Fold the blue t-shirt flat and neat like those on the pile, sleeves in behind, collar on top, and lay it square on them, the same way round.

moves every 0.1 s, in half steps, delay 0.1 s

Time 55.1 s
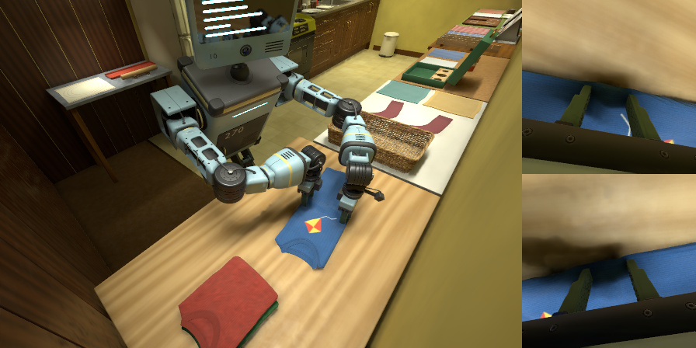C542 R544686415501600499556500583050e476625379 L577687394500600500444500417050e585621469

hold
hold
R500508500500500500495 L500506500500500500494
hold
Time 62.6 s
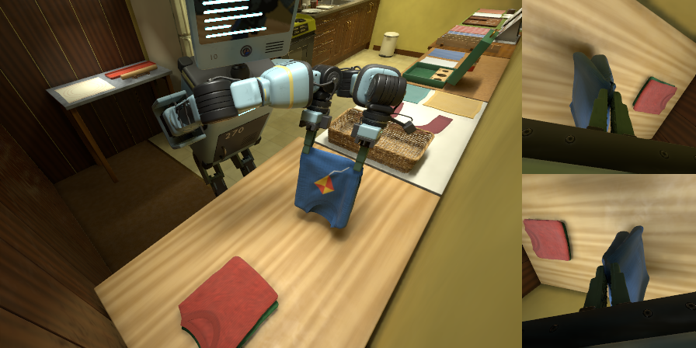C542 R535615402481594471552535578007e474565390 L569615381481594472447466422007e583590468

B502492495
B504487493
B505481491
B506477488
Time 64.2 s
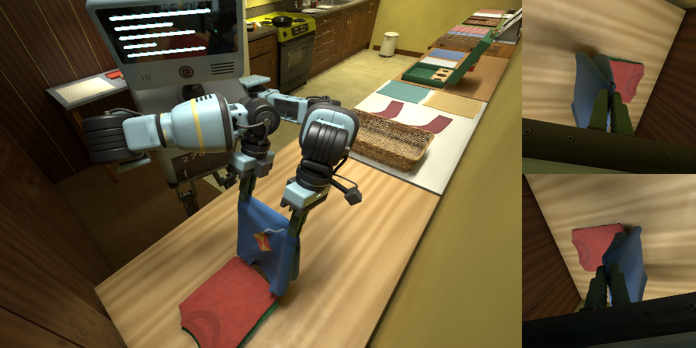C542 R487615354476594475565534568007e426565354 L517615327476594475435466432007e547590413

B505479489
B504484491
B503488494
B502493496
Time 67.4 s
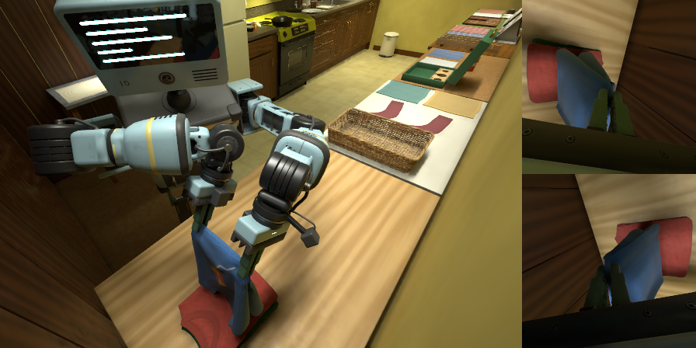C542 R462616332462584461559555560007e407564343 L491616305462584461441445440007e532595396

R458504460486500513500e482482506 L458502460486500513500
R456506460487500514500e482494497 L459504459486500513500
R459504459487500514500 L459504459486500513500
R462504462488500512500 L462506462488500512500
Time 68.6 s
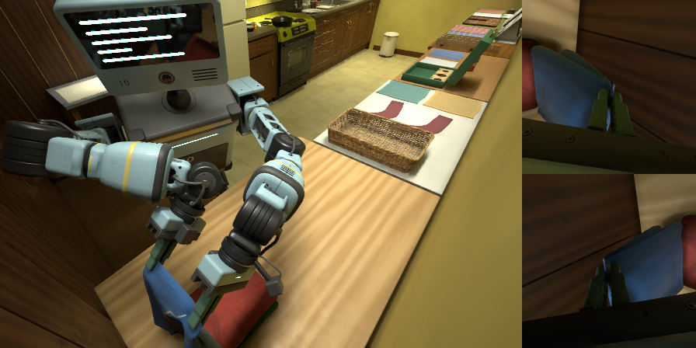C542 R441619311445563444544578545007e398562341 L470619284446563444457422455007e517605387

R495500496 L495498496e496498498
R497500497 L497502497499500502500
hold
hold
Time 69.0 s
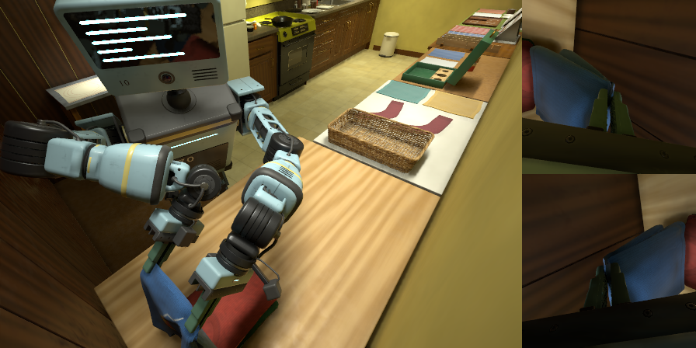C542 R440619310445562444543579544007e397562341 L470619283445562444457421456007e516604387

L500498500
hold
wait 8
R496506498 L497506497
R493512495 L494512493
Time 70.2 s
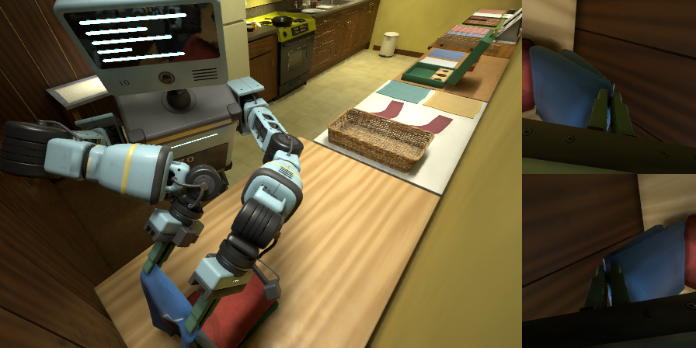C542 R440619310445562444543579544007e397562341 L470619283445562444457421456007e516604387

R492516492e498502499 L494516493
R494518493 L495518496
R498520499 L496520498
R500522500 L500520500
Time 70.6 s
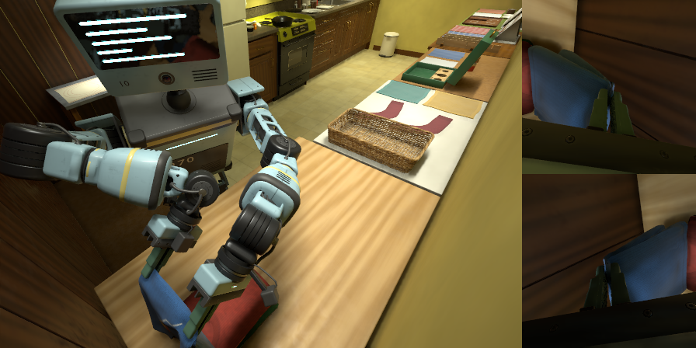C542 R439622309445562444543579544007e397563340 L468623282445562444457421456007e514606386

R505522504 L505524504
R511522511 L511522509
R521518522 L522518520
R532514533 L532516533
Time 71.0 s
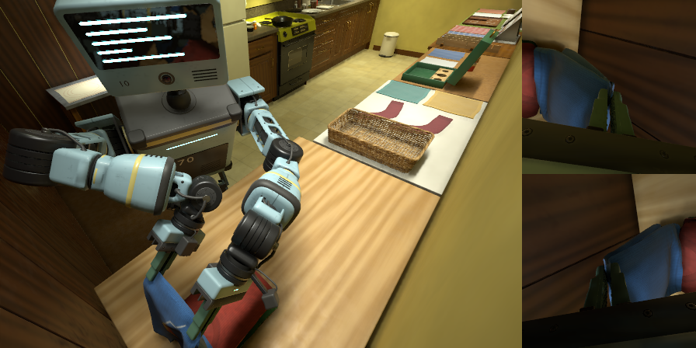C542 R440627310445562444543579544007e399565339 L469627283445562443457421456007e517609387

R536518537 L536518537e562516529
R536524537 L536522537
R533528534501498498500 L534528536
R533532534e538512512 L533532536503502499500
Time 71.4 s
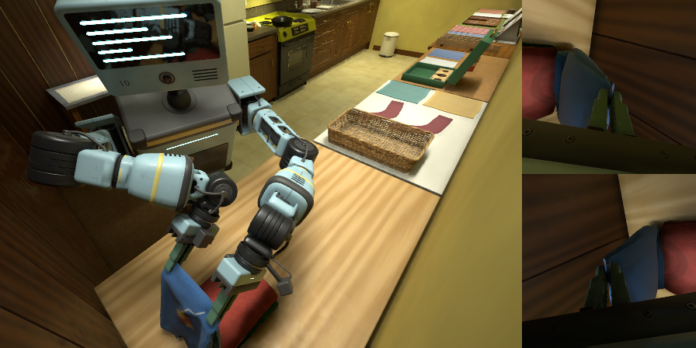C542 R447631318445561444543579544007e407568341 L477632290445562443457421456007e529613393

R532532533503500499500 L530532532
R528532531 L529532530501500498500
R526532526501500498500e535510515 L526532526
R523528523501500498500e534498523 L523528523
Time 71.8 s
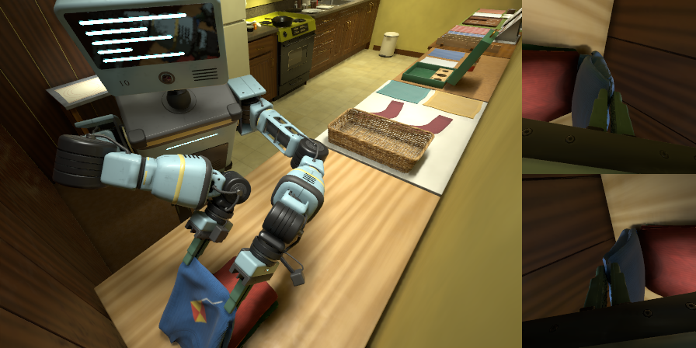C542 R454639325446563444543578545007e415572343 L484639298446563444456422455007e538619400

R519526521e529502519 L519526521503500499500
R518524519 L518524519
R513520514501500498500 L515518515
R512518514 L512520514
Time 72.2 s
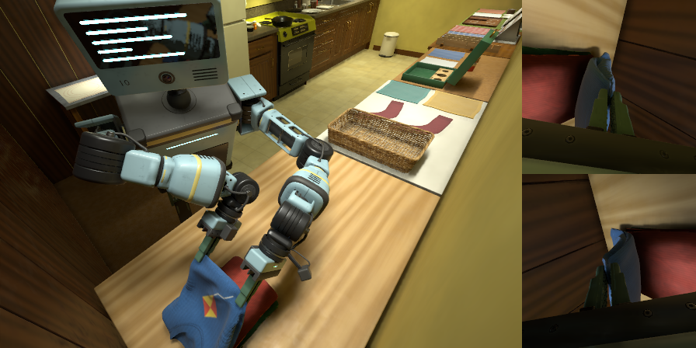C542 R459644329446563445544577546007e422573347 L488644302447564445456423454007e543622404

R511514511 L511516509
R509514508 L508514508
R505510504 L505508504
hold
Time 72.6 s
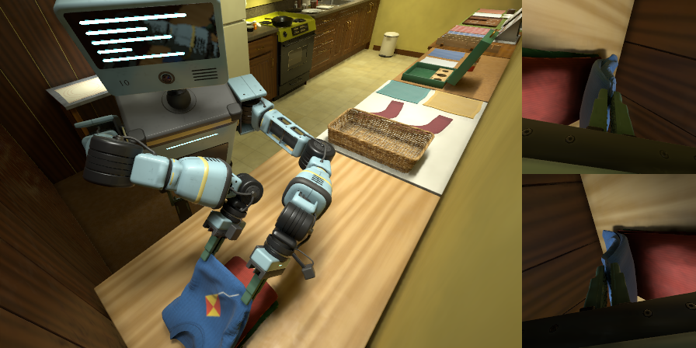C542 R461648332447564445545577546007e425576347 L491648305447564445456423454007e545624407

L500500500
hold
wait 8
R503504503 L503504503
R506508507 L506508507
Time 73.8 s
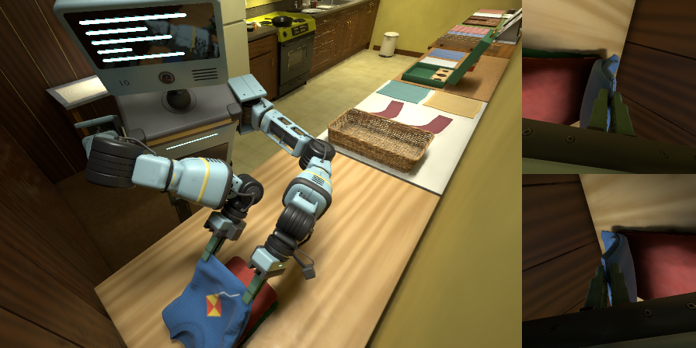C542 R462649332447564445545577546007e425576347 L491649305447564445456423454007e545624407

R509512510 L509512508501500498500
R511516511501500498500 L511514511
R515522515 L514522517
R520528519503500499500 L518528519502500501500
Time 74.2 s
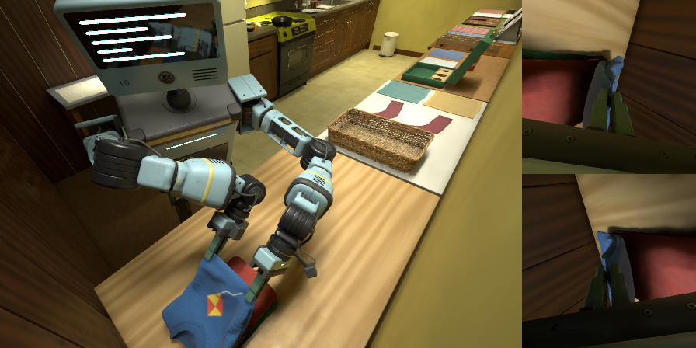C542 R463651334447565445545576546007e427578348 L493651307447565445455424454007e547626409

R522534525 L523534523503500499500
R524538525501500498500e524544504 L524538525
R528542527502500496500e520556498 L527544529503500499500e521512528
R527544529e520562498 L528544527503500497500
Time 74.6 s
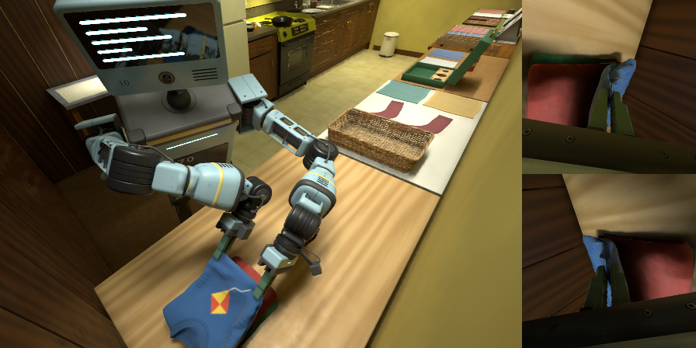C542 R468658339447566446546575547007e432585349 L497658312448566446454425453007e550629414

R525544528503500499500e517564501 L528542527
R524542525503500499500e514558504 L524542525503502497500
R523536523502498496500e513552505 L521536522
R518532519502498496500e509548504 L516530518501500498500
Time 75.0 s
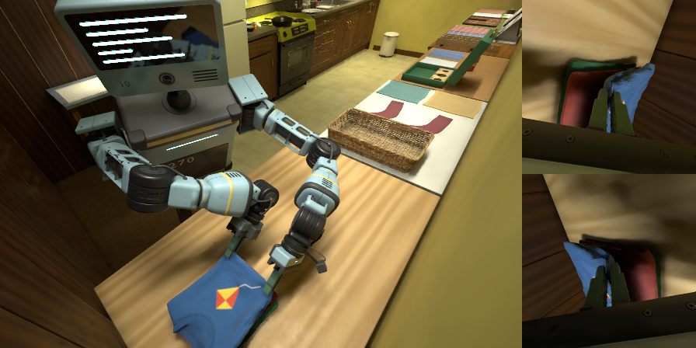C542 R474668345448568447547574548007e436599350 L503668318449568448453427451007e554632420

R513528516e506546502 L514530517
R512518512501500498500e507530505 L513518510501500498500
R509514508 L508514508
R506512507 L506512507
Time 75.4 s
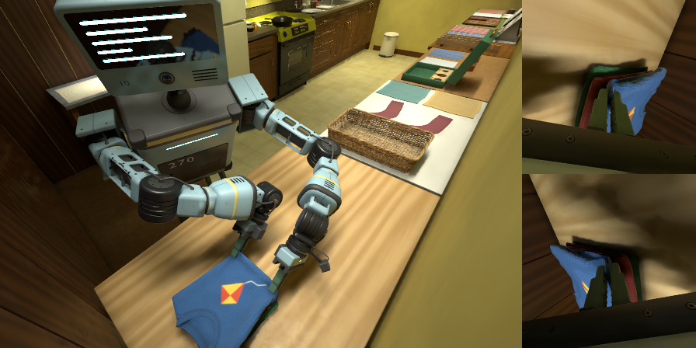C542 R477674348450569448548572549007e438608351 L506674321450569448452428451007e555634423

L503506503
hold
hold
L502502501
R502504501503500499500
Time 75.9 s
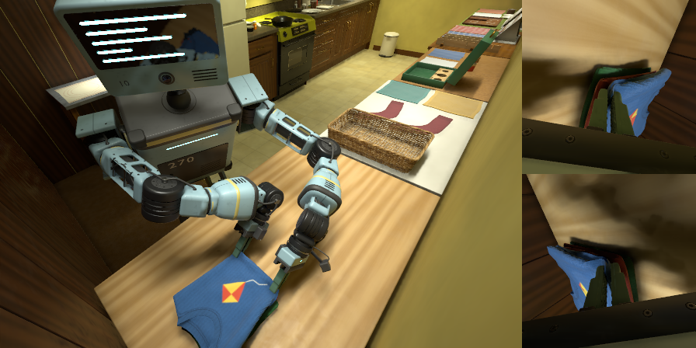C542 R478675349450569447548573549008e439609352 L507675322450569448452428451007e556635424

hold
hold
R499502502
hold
hold
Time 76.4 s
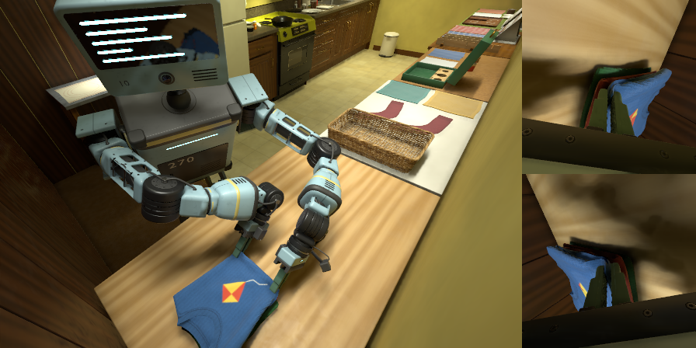C542 R478675349450569448548573549008e439609352 L507675322450569448452428451007e556635424

hold
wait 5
R500498500503500499506 L499496497503500499507
R499494497503500499512 L497492497503500499513
R497492497 L497490497500500500500
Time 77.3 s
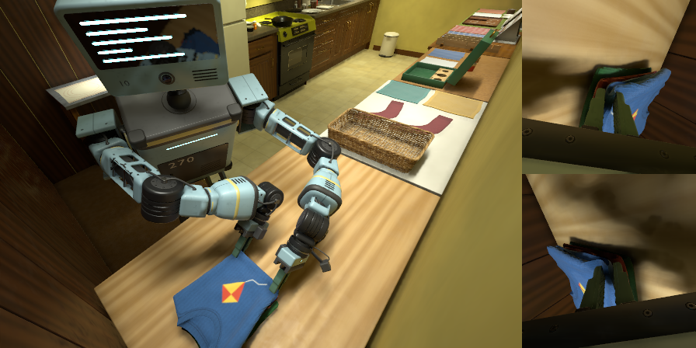C542 R478675349450569448548572550019e439609351 L507675322450570449452428450019e556635424

R497492497500500500506 L498492499498500499506
R498492499 L500492500500500500500
R500492500501500498503e500486500 L500492500503500499503
R502494501503500497500e500484500 L502494501
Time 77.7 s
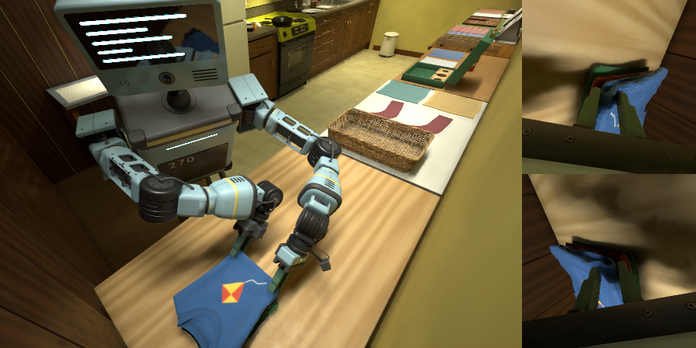C542 R477673349450570448549572550029e438608351 L507673321450570449452428450029e556634423

R503496503503500497500 L503496503502500496500
R508498508504500495500 L508498508504500495500
R512498512507500494500 L512498512507500494500
R516500518509500493500 L516500518509500493500
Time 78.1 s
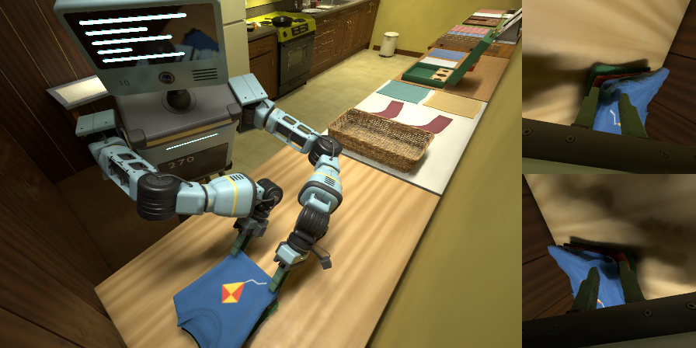C542 R479672350452573451551569552029e437605350 L508672323452573451449431448029e556632423

R521500522510500491503 L519500521510500491503
R523498523511500489500 L521500522511500489500
R521496522512500488504 L521496522512500488500
R519490521513500486500 L521490522514500487500
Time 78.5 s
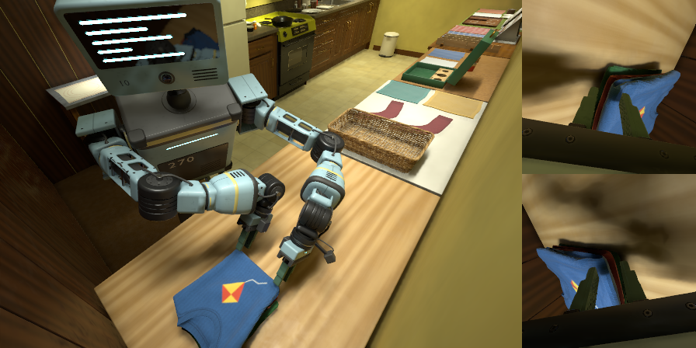C542 R483672354458580457555560557033e438606351 L512672327458579457445439443032e558629424

R519484521514500487500 L520482519515500485504
R518476519517500486500 L518474519515500485500
R517468516517500486504 L516468518515500485500
R515466515515500485500 L513466514517500486500
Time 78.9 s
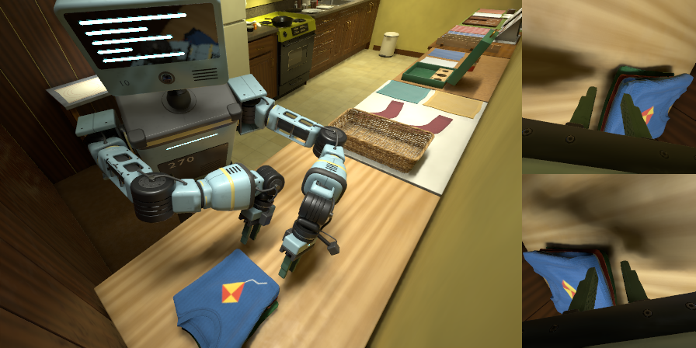C542 R487667359467588467561547563037e436604349 L517667332467588466439453437036e559623423

R513466514515500485500e484478487 L512466512517502486504
R511464511514500487500 L511464511515500485500
R509462510513500486504 L509462510513500486500
R509460510512500488500 L509460508512500488500
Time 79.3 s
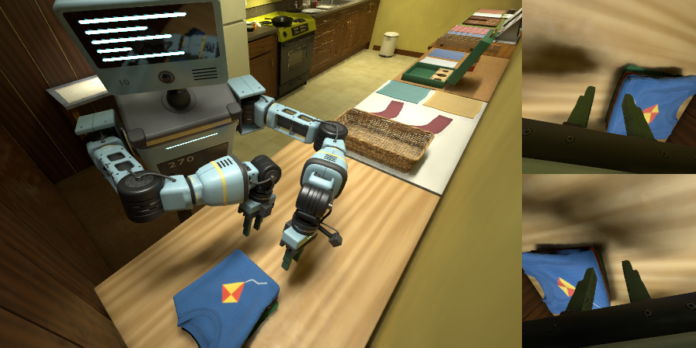C542 R490659361477595477566533568041e432600346 L519659334478595477434468432040e557615420

R508458508514500488500 L508458508514500488504
R506458507513500490500 L506458507514500488500e487458479
R505462504510500491500 L507462505511500489500
R503476503507500494500 L503474503
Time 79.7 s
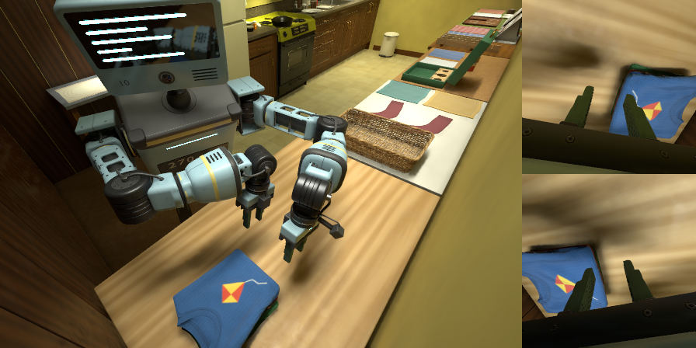C542 R492650363486598485568520570041e428597343 L521650336486598486432480430044e555608416

R502492501503500497503
R502500501
hold
hold
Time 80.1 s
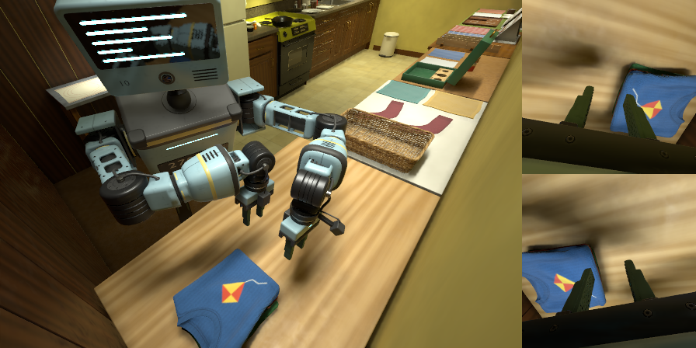C542 R492648364488599488568517571044e427597342 L521648336488598487432482429044e554605415

hold
R499500502 L504500510503498499503
R496500505500500500506 L508500521503494499507
R495500507501500498500 L510500528501492498500
R495500507501502498505 L509500534503492499505
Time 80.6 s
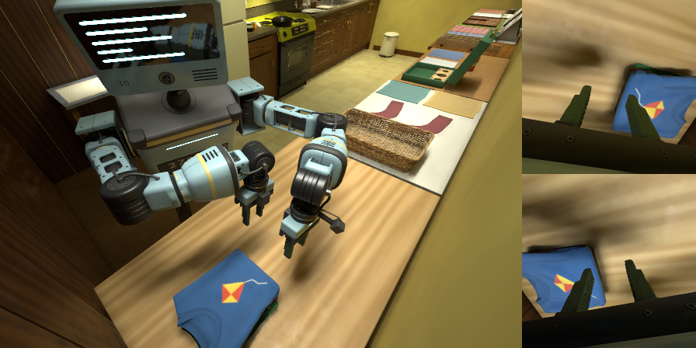C542 R492648364488599488568517571051e427597342 L522648339488599488433483428051e556605416

R493498510503500499500 L512498542503490499500
R493498512503500497508 L516498550503488499508
R492498514503500497500 L518498560505484498500
R489498515503500497509 L519498567507482499509
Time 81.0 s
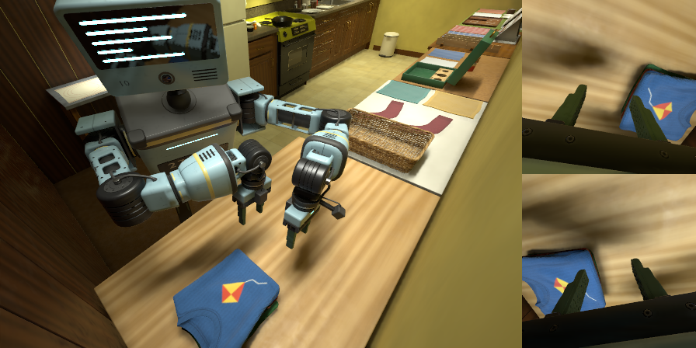C542 R490648366490599489569515571064e425597341 L525648348490599488439485423064e561605424

R488496517504500495500 L522496575505482498500
R488496519504500495509e490496493 L526496581505480498509
R487498521506500496500e490496493 L527496585507478499500
R485498520506500496509 L528496588507478499509
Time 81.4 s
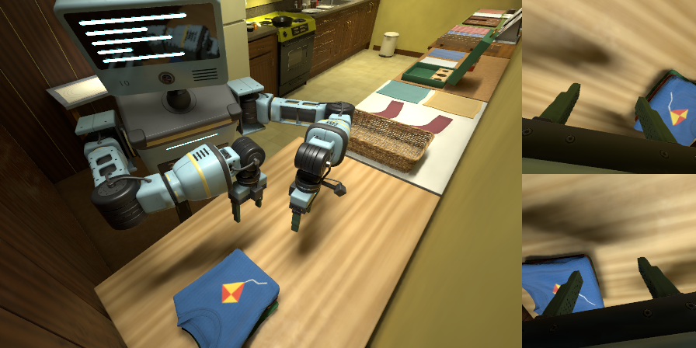C542 R488647370493599492569511571082e423597339 L530647364494599491450489414082e567605437

R485496520504500495500 L528498588508478497500e519492578
R487496521504500495508 L525496585508478497507
R488498519505500498500 L522496577505480498500
R489498515505500498505 L522498570505482498506
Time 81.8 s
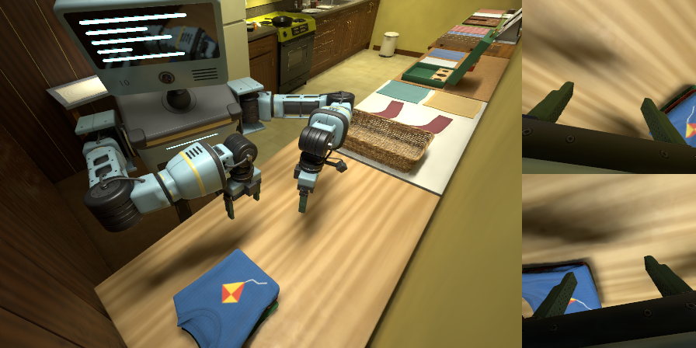C542 R485646374497600496570506572099e421597337 L536646383497600495466494406098e571604454

R492498514503500497500 L519498562505484498500
R493498512503500497504 L517498553505488498504
R493498510 L513498545504490500500
R494500508503500499500 L511498535503490499500
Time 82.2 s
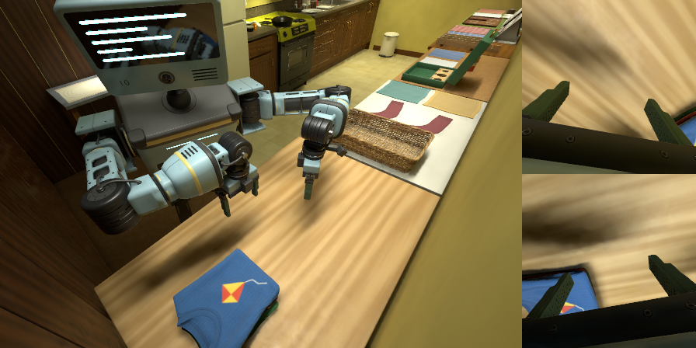C542 R483646377499600499570502572108e419598336 L540646397499600498477498403108e572604467

R495500507 L509500530503492499500
R496498505501500498500 L507500525503494499500
R497498503 L504500515
hold
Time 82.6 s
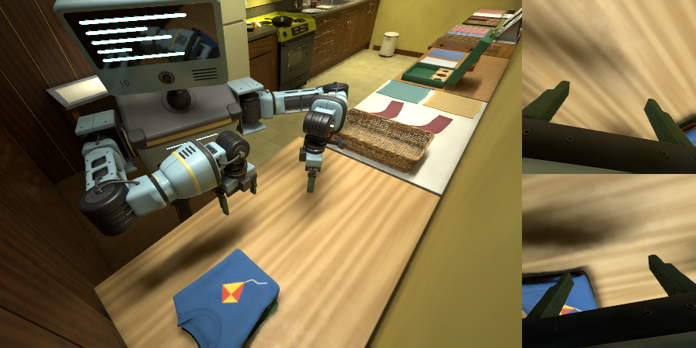C542 R482646379500600500570500572108e418598336 L542646404500600500484500401108e572605474

hold
hold
hold
hold
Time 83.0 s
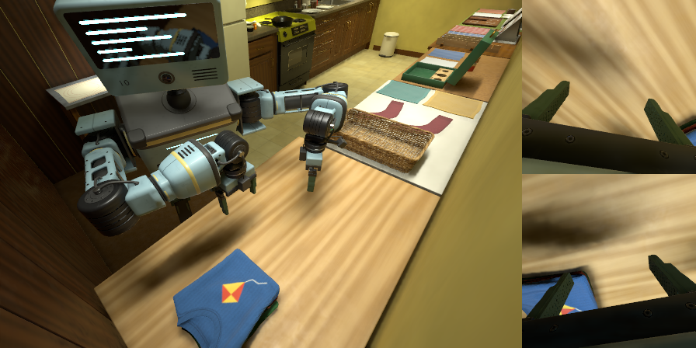C542 R481646379500600500570500572108e418598336 L542646405500600500484500401108e572605475

hold
hold
hold
hold
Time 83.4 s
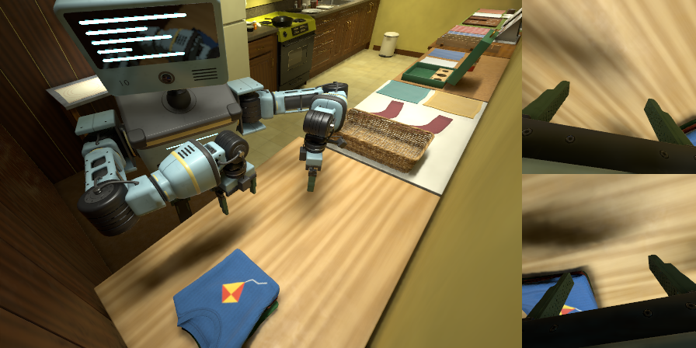C542 R481646379500600500570500572108e418598336 L542646405500600500484500401108e572605475

done
